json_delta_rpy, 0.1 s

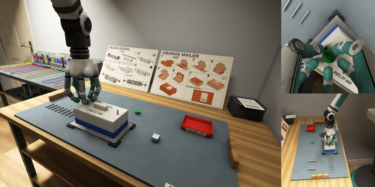R 573 57 114, 0 0 -100, -38 -92 0, 35, tips 0 -26 147, 24 -8 146, 15 20 147, -16 21 147, -24 -8 147. Base. Camera 166 -254 338, 90 21 -38, 25 -97 5

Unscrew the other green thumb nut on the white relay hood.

{"arm": {"position": {"x": -0.3, "y": 0.0, "z": -4.0}}}
